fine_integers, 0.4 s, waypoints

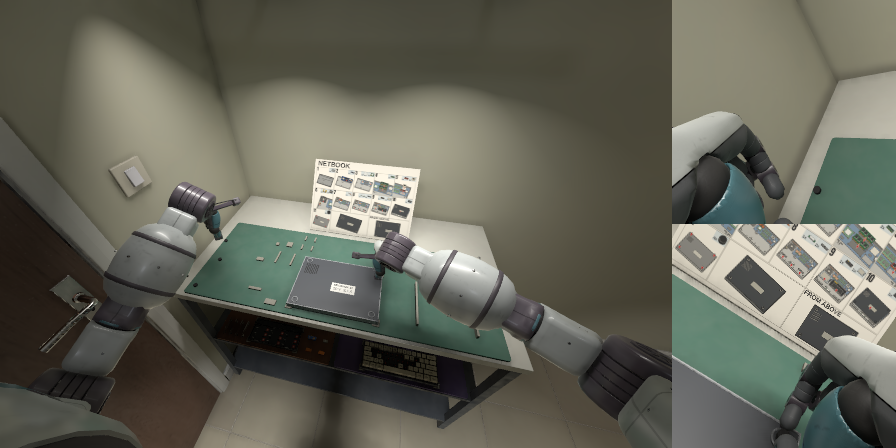R 686 -5 41, -1 3 -100, 100 2 -1, 0, tips 24 43 134, 28 71 136, 8 55 80. L 645 560 148, 5 6 -100, -70 -71 -7, 10, tips 24 -36 133, 26 -80 135, 8 -54 93. Base. Head 13 41. Camera 131 19 722, 74 17 -65, 22 -98 0
68579,-466,4083,-21787,-22198,-207,0,2443,4343,13370,2753,7073,13624,839,5542,8035,64463,55974,14846,-28450,11576,-387,1006,2379,-3642,13346,2606,-7976,13547,847,-5400,9306,0,0,0,2237,7140

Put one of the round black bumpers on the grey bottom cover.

68774,-421,3683,-21783,-22200,-202,0,2512,4729,13189,2802,6753,13483,841,5547,8097,64401,55956,14949,-28449,11576,-386,1081,2394,-3562,13257,2562,-7946,13536,846,-5409,9283,-2,69,7,2226,7143
